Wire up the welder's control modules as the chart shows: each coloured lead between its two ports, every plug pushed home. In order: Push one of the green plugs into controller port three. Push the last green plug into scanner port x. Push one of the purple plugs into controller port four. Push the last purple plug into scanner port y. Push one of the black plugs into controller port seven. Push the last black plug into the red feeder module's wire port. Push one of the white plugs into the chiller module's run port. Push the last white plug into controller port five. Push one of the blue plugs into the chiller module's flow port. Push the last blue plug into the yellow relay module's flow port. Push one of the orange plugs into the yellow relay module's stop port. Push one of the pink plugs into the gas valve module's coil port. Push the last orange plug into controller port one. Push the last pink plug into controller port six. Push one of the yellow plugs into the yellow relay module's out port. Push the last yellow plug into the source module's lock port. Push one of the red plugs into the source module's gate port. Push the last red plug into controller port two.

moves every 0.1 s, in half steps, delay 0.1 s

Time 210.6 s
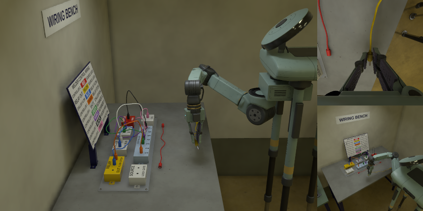C522 R535691620504600491598497518014e556644716

R465448397512450510500e448470373
R461448394508448508500e457478372
R455448394508452508500e469482373
R447452400509456511500
R433454406514458516500
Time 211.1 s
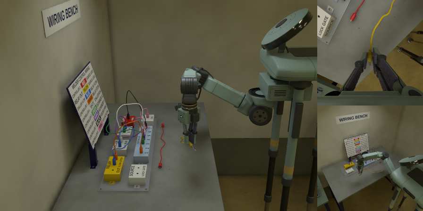C522 R522676588498600504577499564014e542635672

R419460417519462522500
R405466432526470532500
R396474450530480542500
R397480467533486547500
R406486480532490549500
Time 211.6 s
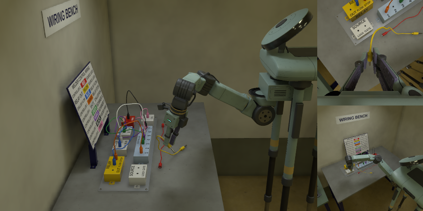C522 R497667571467591525559499581014e546632639

R411488490533492551500
R420492496533494551500
R425496500533496551500
R426500504532498549500
R417516514531498544500
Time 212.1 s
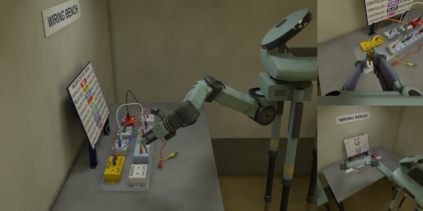C522 R478664569434560545556499583014e550633627

R408536524527496539500
R414556534516496525500e468550512
R424568543e459554526
R433570546501500502500
R441564540
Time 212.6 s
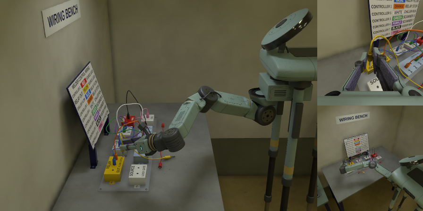C522 R457676576422536552555499584014e545645625

R449558533
R458552530
R471550521
R485542510
R493524504
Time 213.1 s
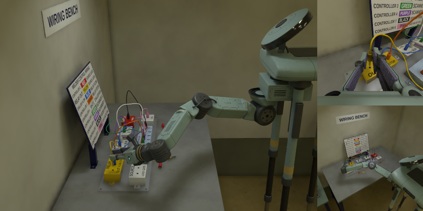C522 R445692584422535552555499583014e539655628

hold
hold
hold
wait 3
R502502501
R501506502
